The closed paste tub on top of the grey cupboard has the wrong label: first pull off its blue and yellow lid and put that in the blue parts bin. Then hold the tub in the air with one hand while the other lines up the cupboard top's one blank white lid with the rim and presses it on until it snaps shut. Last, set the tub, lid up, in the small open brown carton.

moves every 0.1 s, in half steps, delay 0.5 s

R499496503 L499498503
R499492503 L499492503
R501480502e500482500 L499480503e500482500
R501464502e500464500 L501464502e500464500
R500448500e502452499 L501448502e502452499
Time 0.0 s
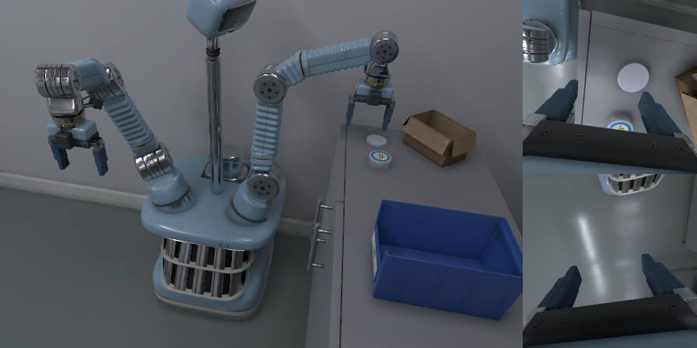C537 R395648443500600500598500482094e389622516 L582641499500600500598500482094e512617515

R498440501e502454495 L501440502e506454499
R499444503e502456495 L501444502e504454500
R499450503e500456500 L499450503e500456500
R501456502e499456503 L499456503e498456501
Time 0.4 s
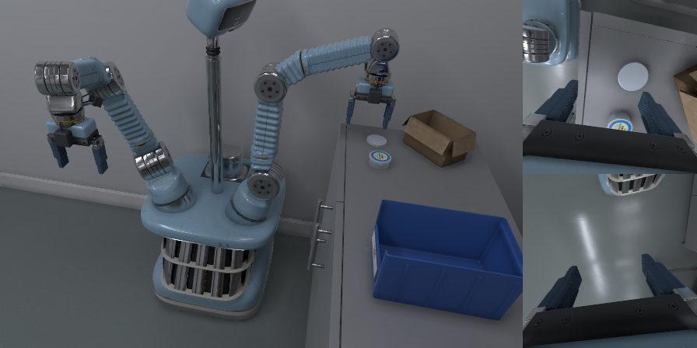C537 R396645443500600500598500482094e390621515 L582638499500600500598500482094e512616515

R501456502e499456503 L498458501e497456502
R499464503e497456506 L499466503e494456501
Re497470506 L499480503e493472499
hold
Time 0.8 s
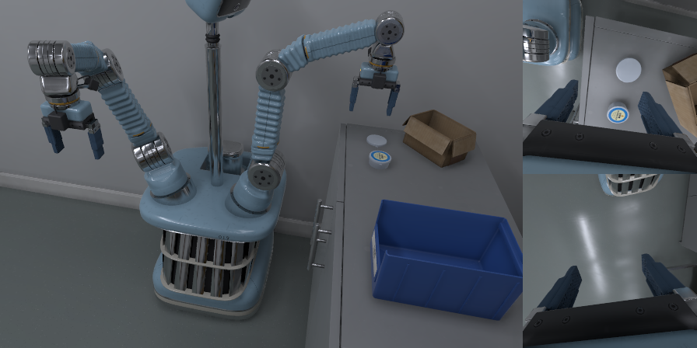C537 R395634443500600500598500482094e390612515 L582628499500600500598500482094e513607515

hold
hold
hold
hold
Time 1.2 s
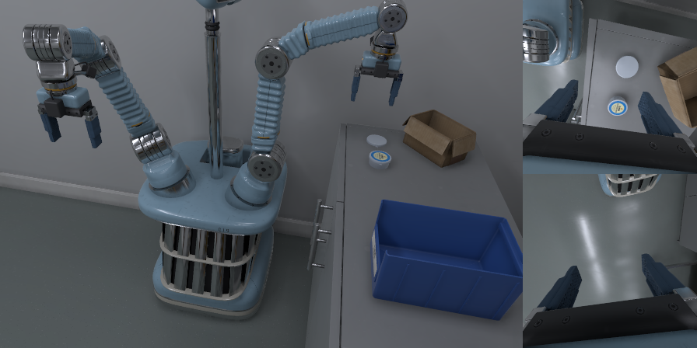C537 R395627443500600500598500482094e390603515 L582620499500600500598500482094e513598515

R510498501501502497486 L500500491496500500486
R523500501503506494500 L502502478494500501500
R546504500509510488500 L502506458489500501500
R564508499513514482500 L504512441485500502500
R580512496515518478500 L505516424480500505500
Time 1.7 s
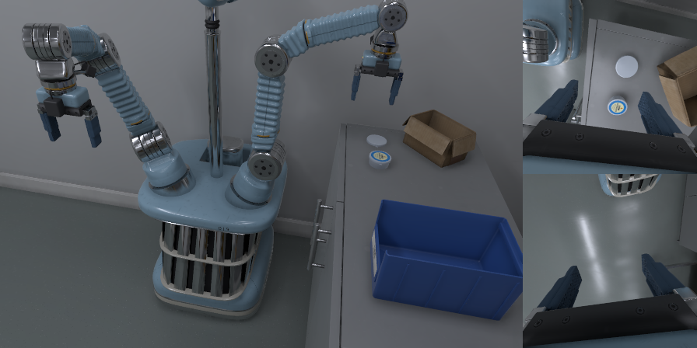C537 R395627443500600500598500482094e389601516 L582620499500600500598500482094e512597515

R592512497518522474500 L504518413475500505500
R597512496519524473500 L506518408475500505500e514500492
R597510496518524471500 L504518408474500503500e513500490
R588510497516520475500 L506516416477500504500e514500492
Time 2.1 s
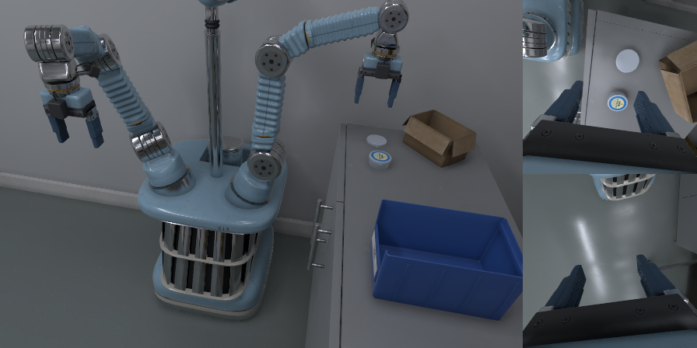C537 R400628443504600503597496478080e390602514 L582621495499600496598500482080e513597515

R576508496513518479500 L504512429479500503500
R555504497509514483500 L502508446483500503500
R536502498507508487500 L500504468489500501500
R517498502503504494500 L500500484
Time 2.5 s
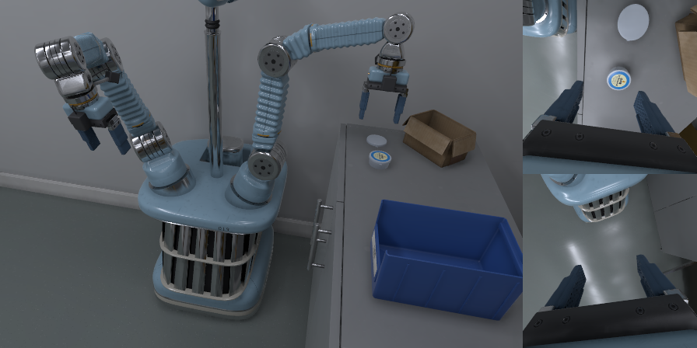C537 R418631442522597513591484463080e393602508 L583625477496598482598500481080e515597515

hold
hold
hold
R498498501
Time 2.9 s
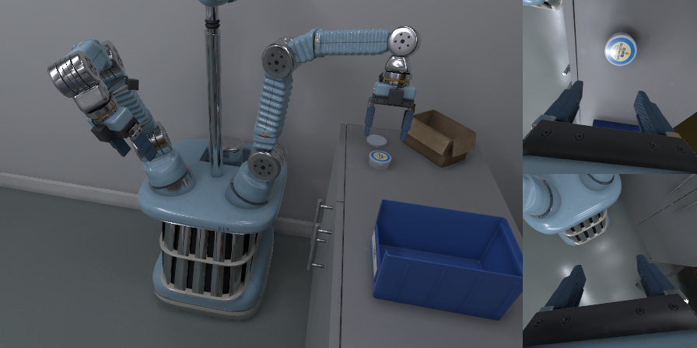C537 R434633440538591518582475449080e395603504 L584629462494594468598500481080e519597514

hold
L497494504
R497496504 L498494505
hold
L499496503
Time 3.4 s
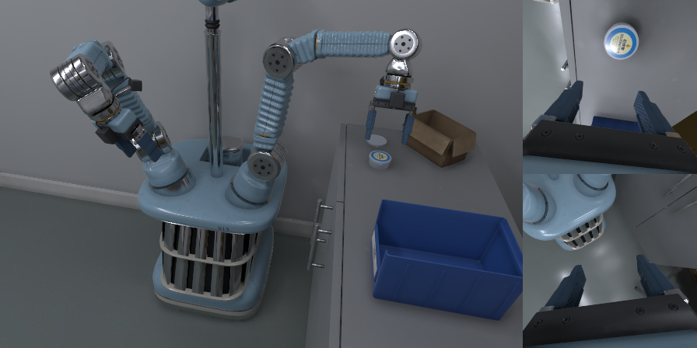C537 R435633440540590519582475448080e396603504 L584629460493594467598500481080e519597514

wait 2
R507498501501502497500 L501504506
R518500499503504494500 L502512512
R531504499506508490500 L505524520
R545508498508512486500 L508536527
R560510496511516482500 L510548534
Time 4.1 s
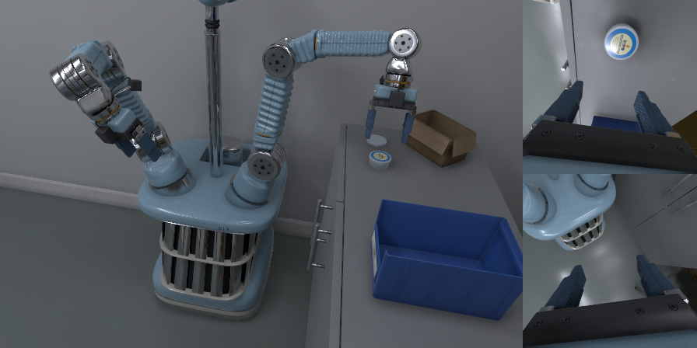C537 R435633441540590519582475448080e395603504 L584629461494594467598500481080e519597514

R569510496514516481500 L511554533
R572512494513518479500 L509554529e488500500
R572512494513518479500 L506548524
R571510495513518479500 L503536514
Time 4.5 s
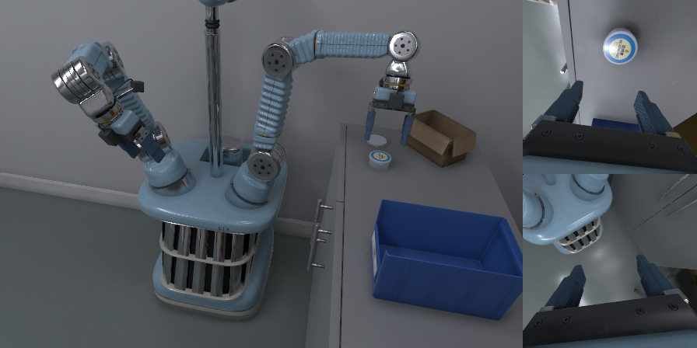C537 R440634440545587520578472444080e396603504 L585633463493594467598500481080e517597515

R572510494515518478500 L500526509
R572510494515518478500 L500516504
R571510495513518479500 L499506503500500500460
R571510495513520479500 L498500501500500500460
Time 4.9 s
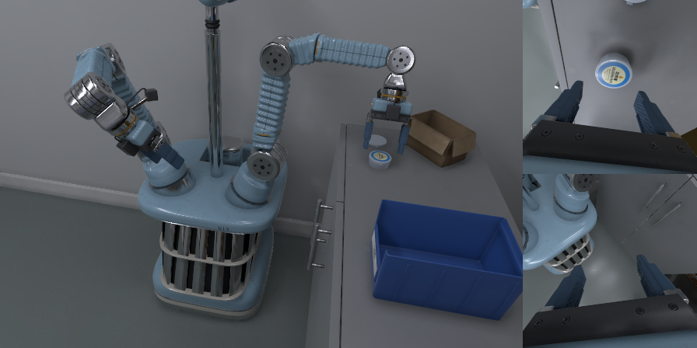C537 R454637438559578521567468433080e397604502 L587644469493594466598500481080e516597515

R572510494513520479500 L498498501500500500460
R571510492512518477500 L498498501499500498460
R570510493512518477500 L499498503499500498490
R569510491513518479500 L499498503500500500490
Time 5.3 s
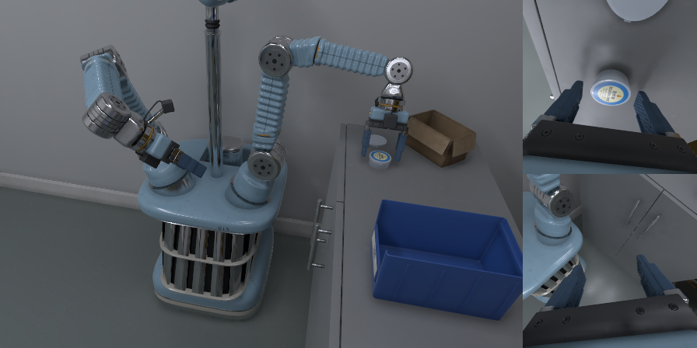C537 R467639437570568521555467423080e399604500 L587649470493594467598500481080e515597516

R570508493513518479500 L498496501500500500490
R571510492513518479500 L498490501
R569510491513520479500 L497482499
R569510491513520479500 L488472491
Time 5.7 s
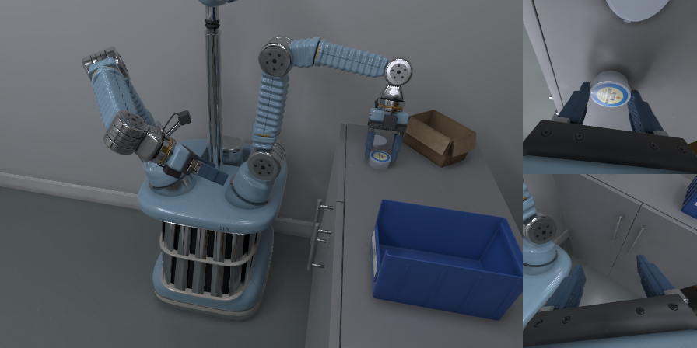C537 R481642435582555517540468414080e400605498 L587650470494594466598500481059e515597516

R568508490513518479500 L475466480
R569510491515518478500e525512475 L455464465
R568508490514518476500e525514475 L440466451
R569510491512520477500 L429470439
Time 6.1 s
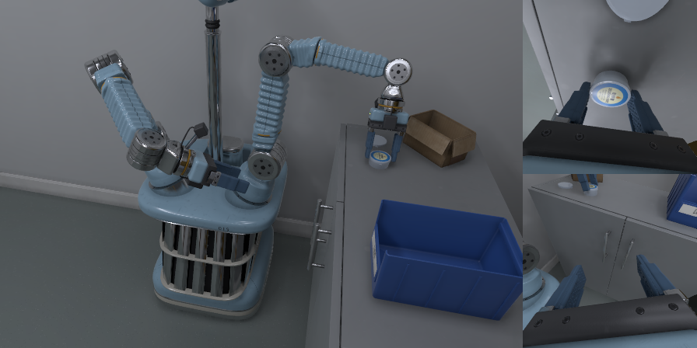C537 R498645433591539511522473406080e404606494 L587649470494594466598500481059e515597516

R568510490513520479500 L422474429e465502494
R570506490513518479500 L419480429e466502492
R571502488513518479500 L416484428e468502493
R568500490512518480500 L414488429e472502495
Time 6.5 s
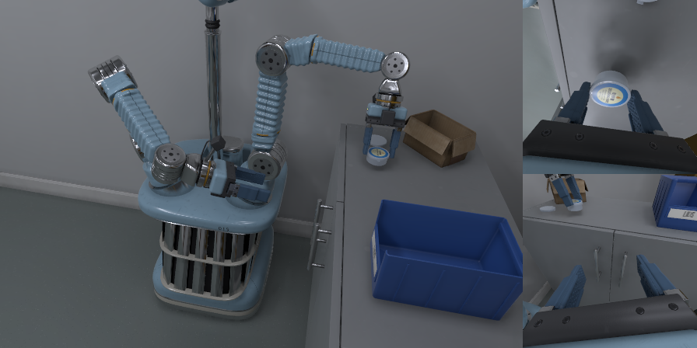C537 R512648431597525502507482402080e408609489 L581643465494594467598500482059e511597517

R559498490509516483500 L414490429e475502491
R543496492507510487500 L414494429e478504489
R529496495505506493500 L415498431e481504486
R513496499503504496500 L423500436e484502484
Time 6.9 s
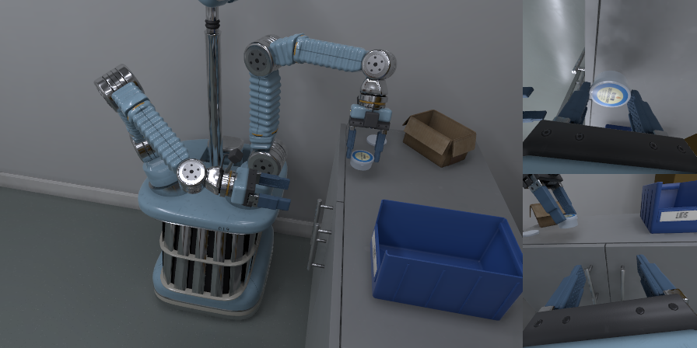C537 R526650428599510491492491401080e414613482 L565639451494594467598499482059e503597516

L435498445e488502482
L452498460498500501500
R498496501 L467496475
L484496488
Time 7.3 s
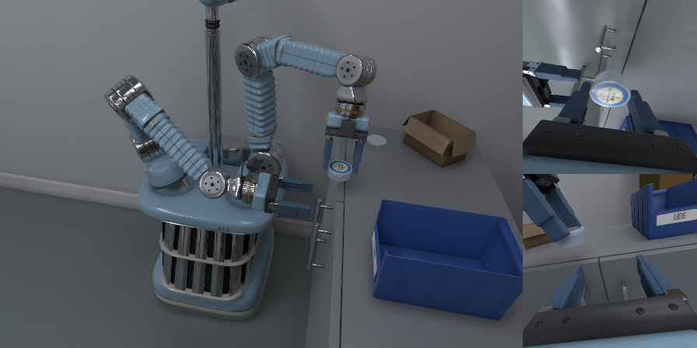C537 R537651426599501483483499401080e420617478 L548638436494594467598499482059e498598514

hold
hold
hold
hold
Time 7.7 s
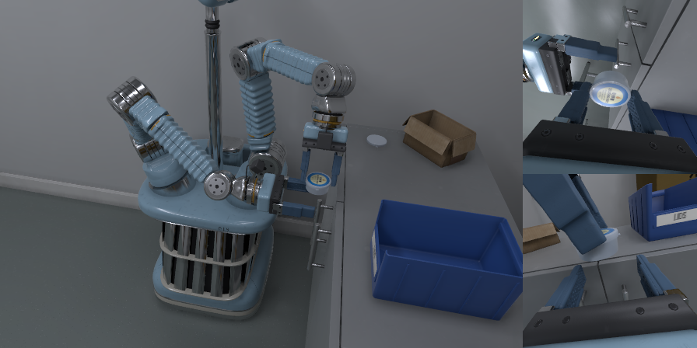C537 R538651425598501482482500402080e421617478 L536639426494594467598500482059e496598511

hold
R499494503
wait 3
L497500504
L497504504
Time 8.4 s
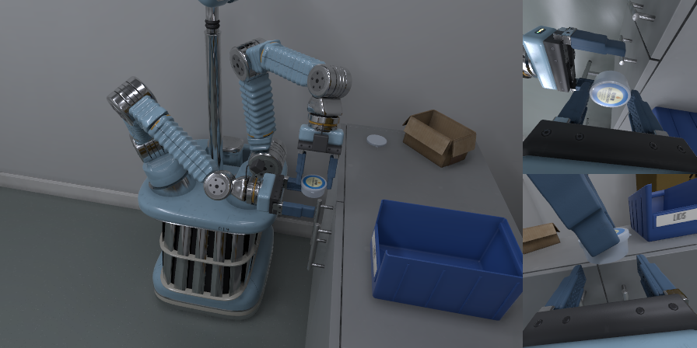C537 R538650425598501482482500402080e421617478 L535639425494594466598500481059e496598511

L497512504
L499518503
L497520504
L497520504
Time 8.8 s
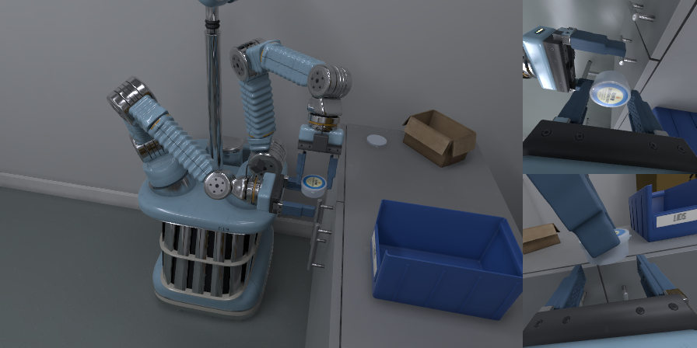C537 R538650425598501482482500402080e421617478 L535639425494594466598500482059e496598511

L497514504
L499508503
L499502503
hold
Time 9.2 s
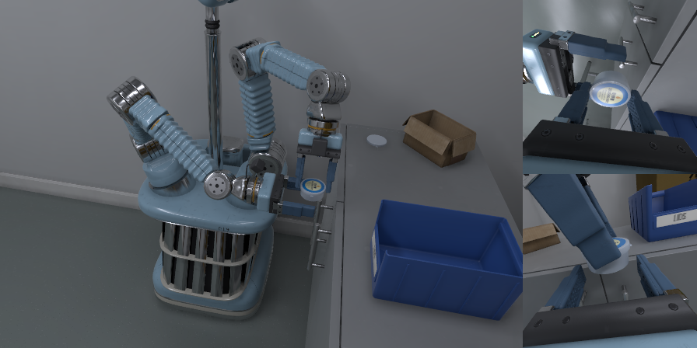C537 R538650425598501482482500402080e421617478 L535643425494594466598500482059e496598512

hold
R499496503499500498460
R499496503499500498460
R498498501500500500460
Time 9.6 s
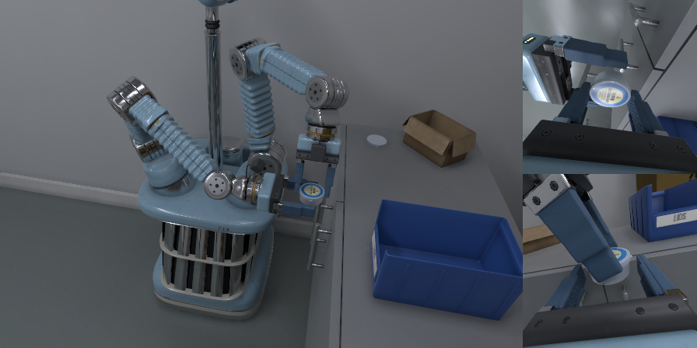C537 R538650425598501482482500402080e421617478 L535646425494594466598500482059e496598512

R498498501500500500460
R499496503500500500460
R499496503500500500490
R499496503500500500490
R499496503500500500490 Le518496513
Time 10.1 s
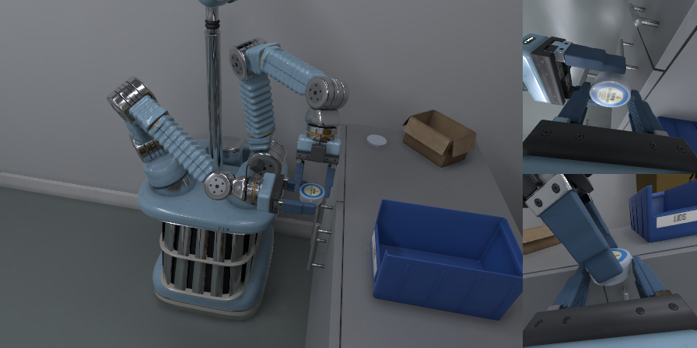C537 R538650425598500482482500402053e421617478 L535646425494594466598500481059e496598512

Le542492527
Le560492533
Le563494531
Le561498528
Le559500524
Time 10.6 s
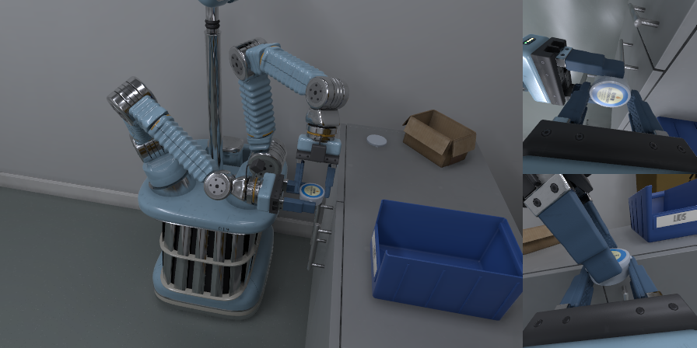C537 R538650425598500482482500402052e421617478 L535646425494594467598500482059e497598513

Le557502521
Le554504515
Le552504512
Le550506511
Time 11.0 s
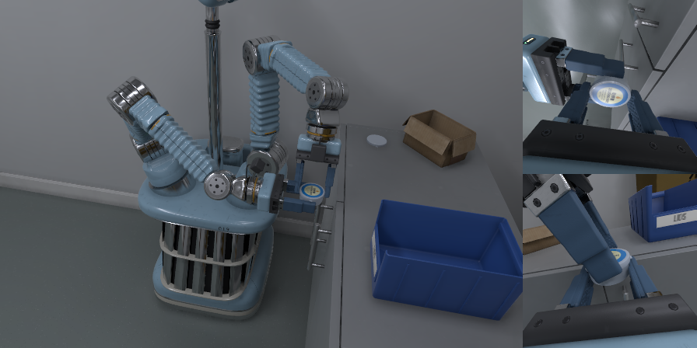C537 R538650425598500482482500402052e421617478 L535646425494594467598500481059e509597519

Le549506509
Le545508507
Le541508504
Le539510504
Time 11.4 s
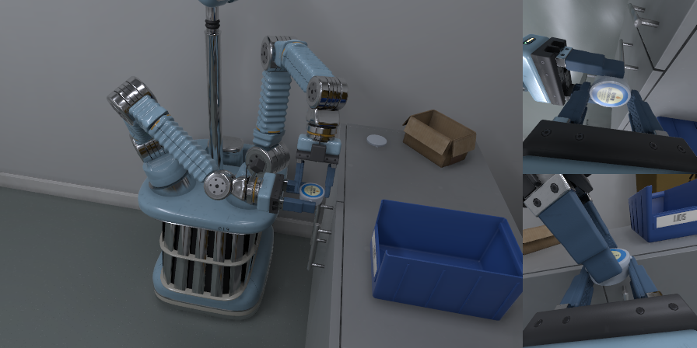C537 R538650425598500482482500402052e421617478 L535646425494594467598500481059e517597522

Le538510502
Le538510502
Le537510500
L498496501
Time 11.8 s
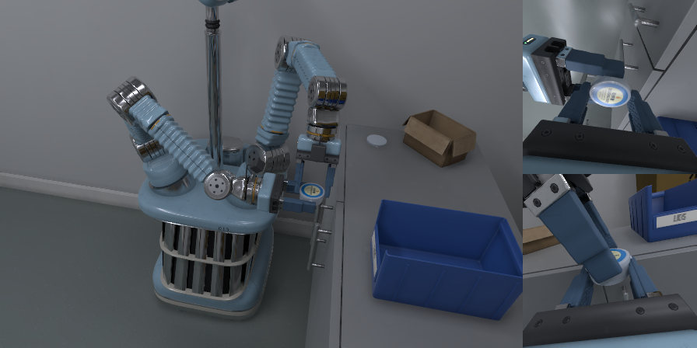C537 R538650425598500482482500402052e421617478 L535646425494594467598500482059e527598524

L498492501
L499484503
L499474503e510502497
R498502501 L499462498e511502491
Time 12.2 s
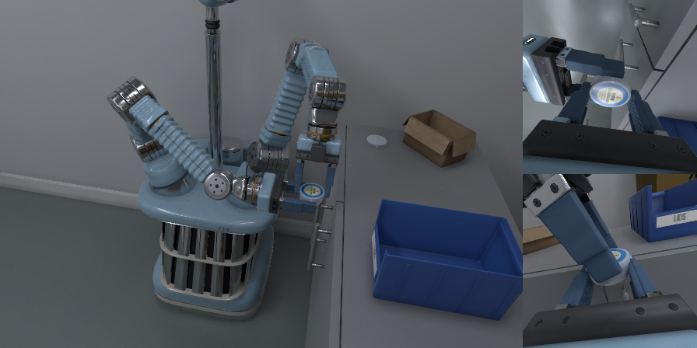C537 R538650425598500482482500402052e421617478 L535646425494594466598500481059e536601524

L502452495498498501500
L509450479498494497500
L518444462496490493500
L527446441494484490500
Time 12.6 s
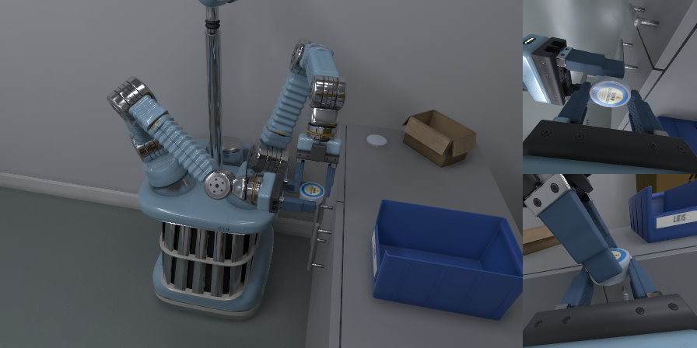C537 R538649426598500482482500402052e421616478 L535645425494594467598500481059e538601524

L537448422492480486500
L542450408490478483500
L546450401488476484500
L548454405488474484500
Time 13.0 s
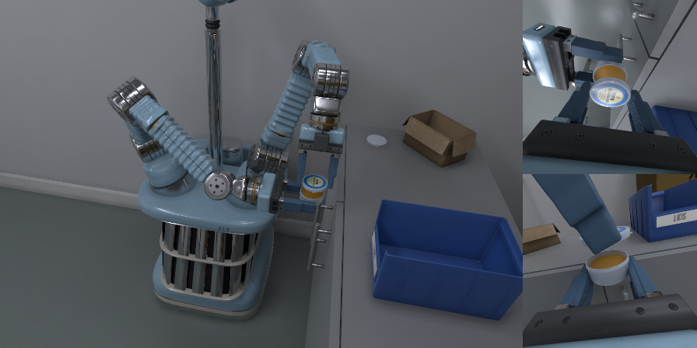C537 R538650425598500482482500402052e421617478 L536635422496594465599499484059e539601518

L551460407488474484500
L560476414490472483500
L570494424491470484500
L578516435490468487500
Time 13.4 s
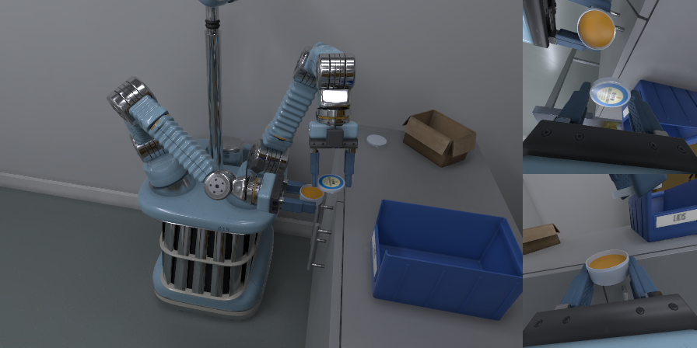C537 R538650425598500482482500402052e421617478 L544625406509592461599489498059e539602500

L584532446492468491500
R499496503 L583548456494466494500
L575556462497466499500
L560562471499468503500
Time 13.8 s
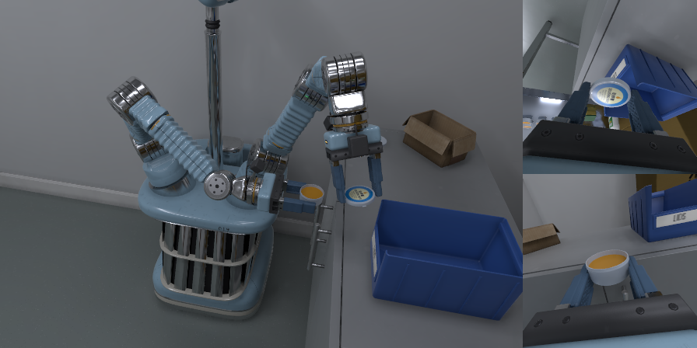C537 R538650425598500482482500402052e421617478 L555619388526588459596480517059e537608479

L546568476503468510500
L531566485502472512500
L521564488503476514500
L513550495503484510500
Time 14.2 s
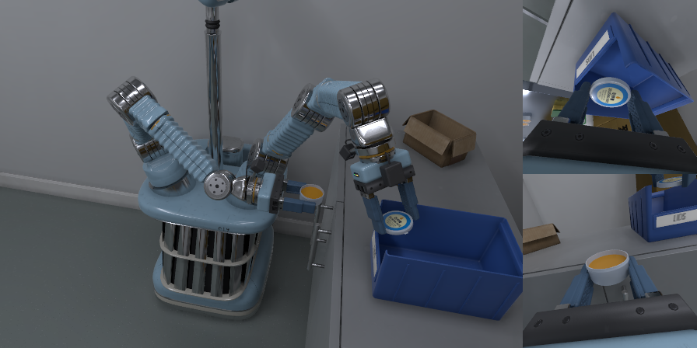C537 R538650425598500482482500402052e421616478 L571627377539585463589476539059e538615467

L508538498503490505500
L503524501502494503500
L498512501
L498504501
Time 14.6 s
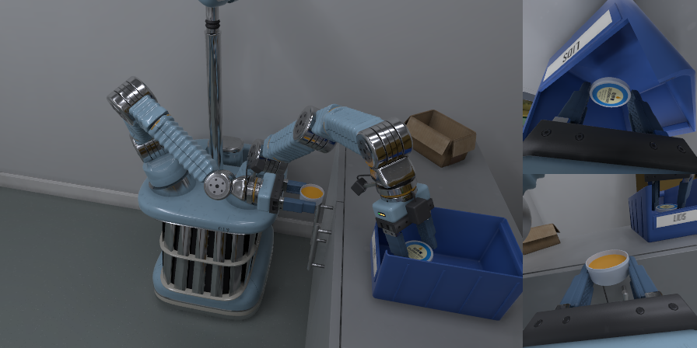C537 R538650425598500482482500402052e421616478 L579640372540587472581480555059e539622459

hold
hold
L499496503500500500516
hold
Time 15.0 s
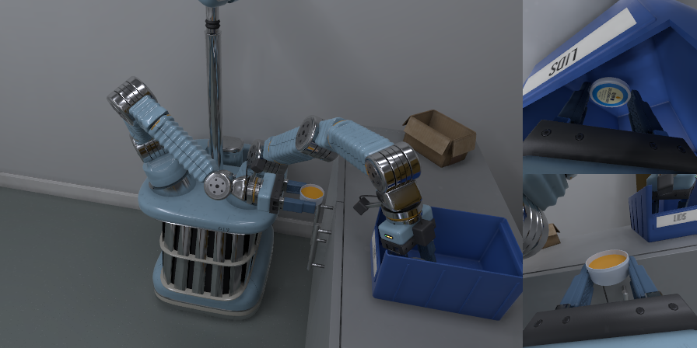C537 R538650425598500482482500402052e421616478 L581649371537590478577484562059e540626456

hold
hold
hold
L497490504
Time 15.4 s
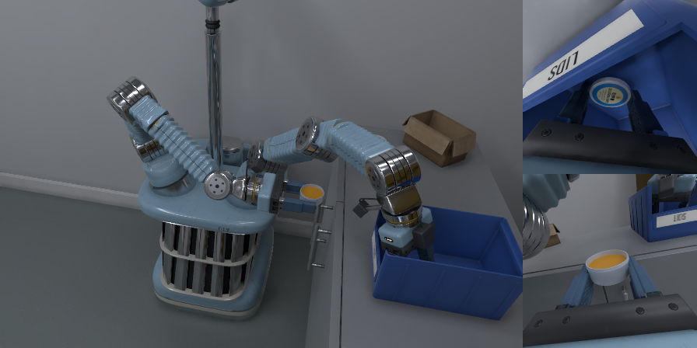C537 R538650425598500482482500402052e421616478 L581650371537590478577484562060e540626456

L496482505499502498500
L493464508498506497500
L491444512496512493500
L486422519495518491500
L482406526494524490500
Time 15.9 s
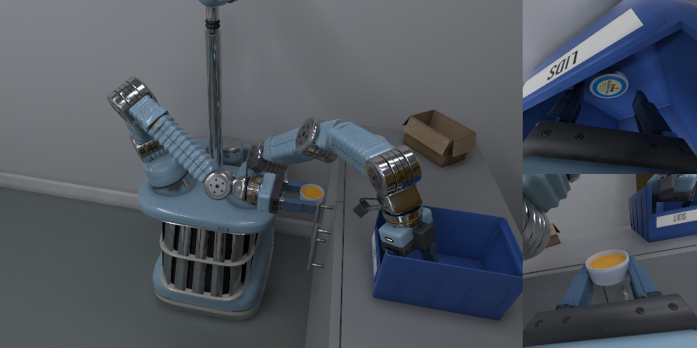C537 R538650425598500482482500402052e421616478 L582650371537590478577484562075e540626456

L484402537492526491500
L488404548493528492500
L495418565495526498500
L500436578496522505500
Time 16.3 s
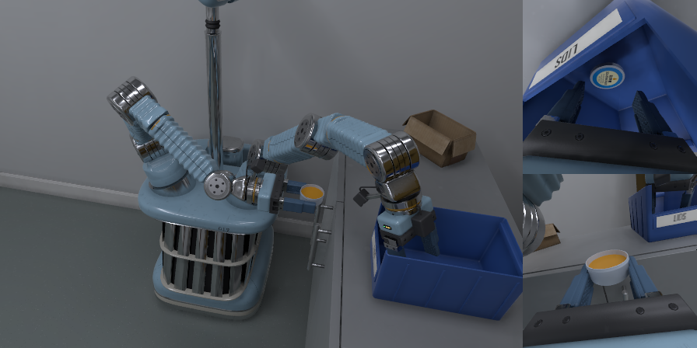C537 R538650425598500482482500402052e421616478 L580642372539589474580482558075e539625457

L508458592498518508500
L510480600500518509500
L510502604504518507500
L509516607506518506500
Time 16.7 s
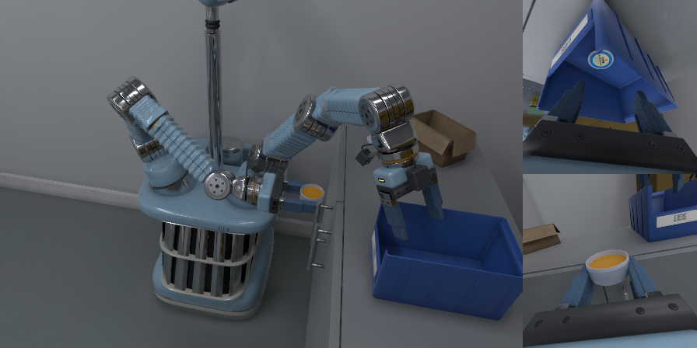C537 R538650425598500482482500402052e421616478 L578623380538585463588479543075e539617466

L510524609506518506500
L511526610506516506500
L511526610506516506500
L510528611506518506500
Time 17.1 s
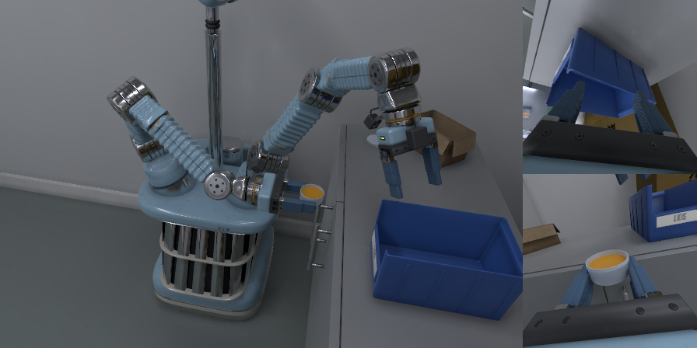C537 R538650425598500482482500402052e421617478 L580617398528586458594484531075e542607486

L510528611506518506500e471496576
L511528610506518506500
L510526609506518506500
L511526610506518506500
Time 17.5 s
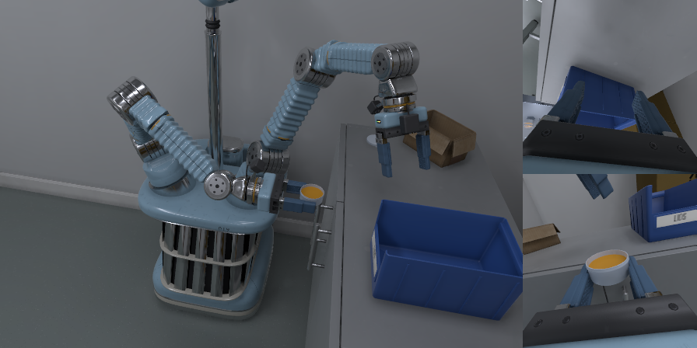C537 R538650425598500482482500402052e421617478 L582622420520588458597487519075e540601509

L511526610507516505500
L511528610507516505500
L510528609506518506500
L511528610506518506500
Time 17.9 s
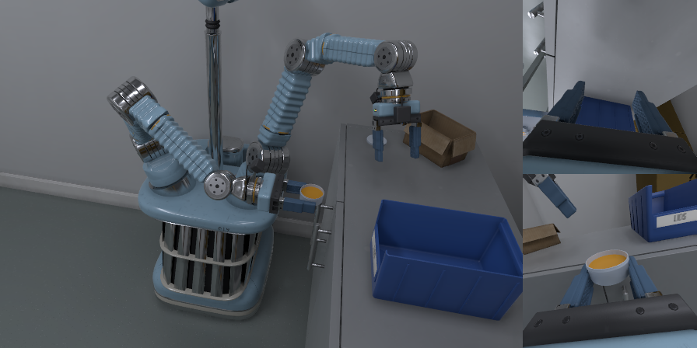C537 R538650425598500482482500402052e421617478 L585630444510590459599490504075e534601530

L510528609506518503500
L511528610506518503500
L512526603505516504500
L510522591505514504500
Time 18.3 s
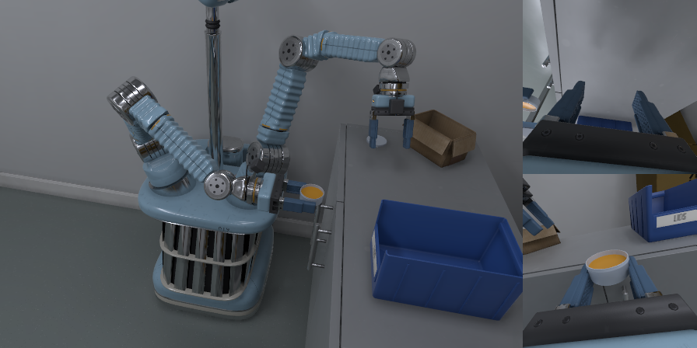C537 R538650425598500482482500402052e421617478 L588636466502592461599494491075e531604542

L508516571505510504500
L505510550504508503500
L502504529
hold
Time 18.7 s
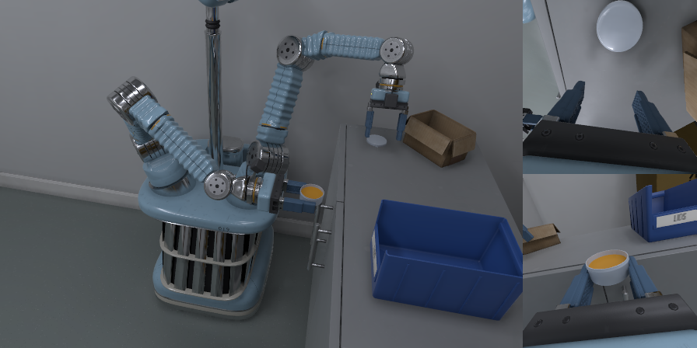C537 R538650425598500482482500402052e421617478 L590641485495593464598497480075e530607550

hold
hold
hold
hold
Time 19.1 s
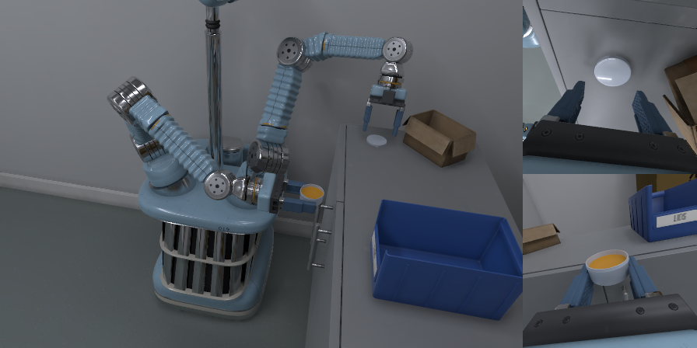C537 R538650425598500482482500402052e421617478 L592645499490594466596500473075e531610557

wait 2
L498502501
L498510501e495496496
L498518501e495498498
L498524501
L501526502
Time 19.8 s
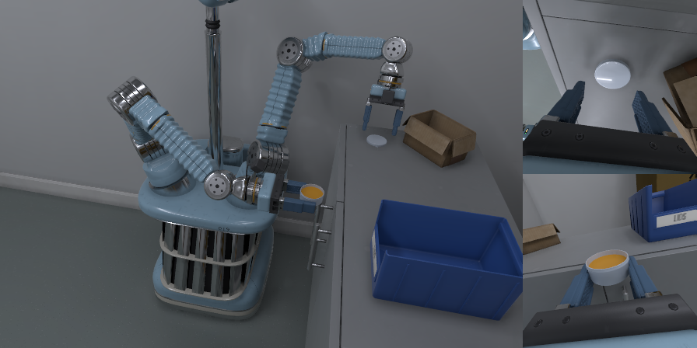C537 R538650425598500482482500402052e421617478 L592645499491594467596500473075e530610557

L499522503
L499514503
L498506501
L498502501
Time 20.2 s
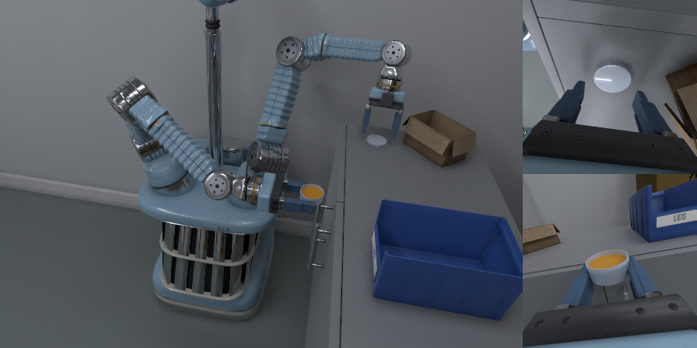C537 R538650425598500482482500402052e421617478 L592649498491594467596500473075e530610557

hold
hold
L499496503502500499460
L499496503500500500460
